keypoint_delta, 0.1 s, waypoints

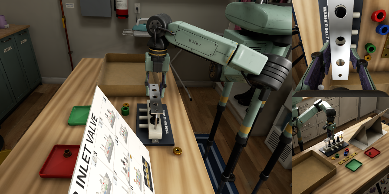R 50 363 642, 0 100 0, -100 0 -2, 41. Base. Camera 1383, 2 52 85, 100 -4 0

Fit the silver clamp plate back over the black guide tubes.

R500508500495500500505500500 B500500500
